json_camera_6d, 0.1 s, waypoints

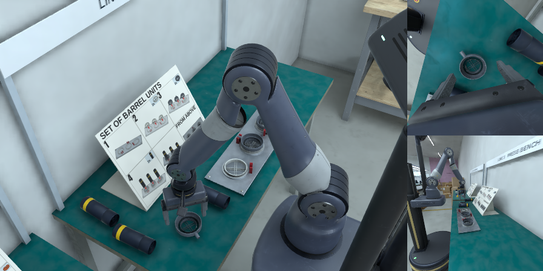R -53 235 1183, 0 72 69, -96 19 -20, 99. Base. Camera 1069, -1 -72 -69
{"arm": {"position": [-0.053, 0.235, 1.183], "rotation": [0.276, 0.663, -0.696, -0.961, 0.190, -0.200], "gripper": 0.099}, "base": [0.000, 0.000, 0.000]}

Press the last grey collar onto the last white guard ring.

{"arm": {"position": [-0.040, 0.242, 1.214], "rotation": [0.228, 0.672, -0.705, -0.974, 0.161, -0.161], "gripper": 0.099}, "base": [0.000, 0.001, 0.000]}
